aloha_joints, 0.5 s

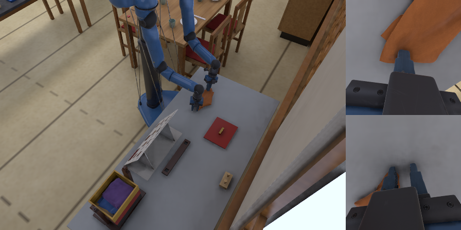R joints -2 6 81 -1 -90 63, 457 -208 15, -5 -2 -100, -88 -48 5, 27. L joints -19 5 81 17 -80 -20, 442 20 18, 1 -31 -95, -61 -76 24, 0. Torso joints 784. Base. Camera 957 -1233 1531, -33 48 -82, 83 56 0
[-0.338, 0.089, 1.409, 0.295, -1.394, -0.348, 0.00, -0.032, 0.102, 1.418, -0.019, -1.571, 1.103, 0.28, 0.784, 0.000, 0.000, 0.000]

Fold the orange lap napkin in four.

[-0.339, 0.091, 1.398, 0.294, -1.388, -0.349, 0.00, -0.026, 0.106, 1.407, -0.026, -1.564, 1.106, 0.28, 0.784, 0.000, 0.000, 0.000]
